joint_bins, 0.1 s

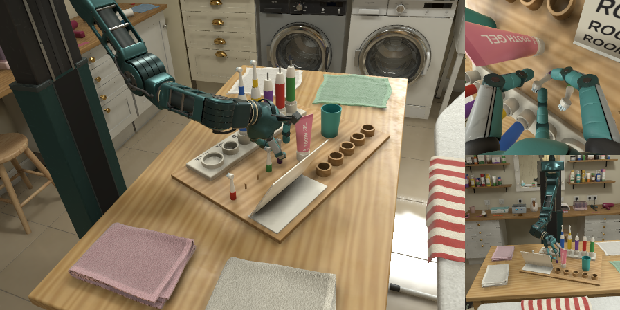R joints 24 37 55 68 -81 96, 631 -54 66, 26 40 -88, -49 -73 -48, 33, tips 0 -25 152, 21 12 153, -21 12 152. Torso joints 726. Base. Camera 840 -862 635, -32 75 -58, 94 34 -8

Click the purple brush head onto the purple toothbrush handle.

128 128 127 128 128 127 56 128 128 128 128 128 128 128 128 128 128 128 128 128
